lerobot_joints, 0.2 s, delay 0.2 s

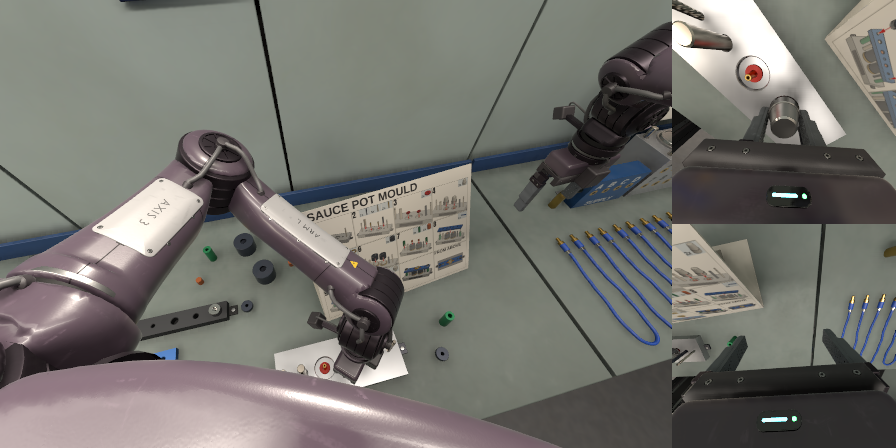R joints 117 33 -136 68 -70 32 93, 599 -331 1132, 0 0 -100, 48 -88 0, 110. L joints 78 7 -118 112 -67 -22 86, 253 -1 916, 0 0 -100, 95 -31 0, 43. Torso joints 878. Base. Camera 129 13 1579, 57 13 -81, 21 -98 0
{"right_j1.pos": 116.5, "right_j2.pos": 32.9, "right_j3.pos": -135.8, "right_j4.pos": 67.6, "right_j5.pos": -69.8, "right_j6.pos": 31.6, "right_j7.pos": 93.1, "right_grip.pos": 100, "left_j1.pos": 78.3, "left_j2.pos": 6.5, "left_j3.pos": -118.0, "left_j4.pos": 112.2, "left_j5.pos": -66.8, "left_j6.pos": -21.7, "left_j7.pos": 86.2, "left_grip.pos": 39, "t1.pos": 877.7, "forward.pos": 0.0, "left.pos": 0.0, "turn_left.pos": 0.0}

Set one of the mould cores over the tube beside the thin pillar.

{"right_j1.pos": 116.5, "right_j2.pos": 32.9, "right_j3.pos": -135.8, "right_j4.pos": 67.7, "right_j5.pos": -69.8, "right_j6.pos": 31.5, "right_j7.pos": 93.1, "right_grip.pos": 100, "left_j1.pos": 77.3, "left_j2.pos": 6.4, "left_j3.pos": -118.8, "left_j4.pos": 111.1, "left_j5.pos": -65.8, "left_j6.pos": -22.4, "left_j7.pos": 85.2, "left_grip.pos": 29, "t1.pos": 877.8, "forward.pos": -0.1, "left.pos": -0.1, "turn_left.pos": 0.0}
